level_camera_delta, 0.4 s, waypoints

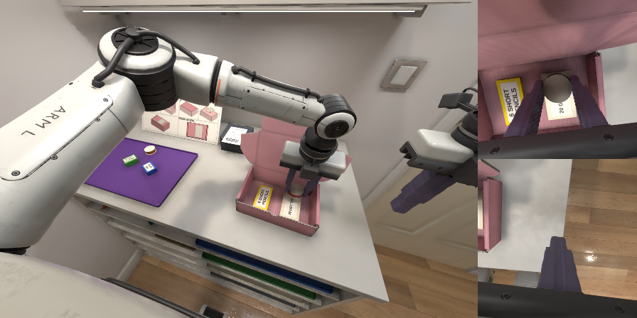R 346 305 182, 0 100 0, 94 0 -35, 0. L 172 392 286, 4 99 13, 93 0 -36, 41. Base. Head 17 43. Camera 452, 0 68 73, 100 0 0

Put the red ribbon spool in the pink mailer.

R500500500501499500500 L499529500500501500493 B500500500 E500500
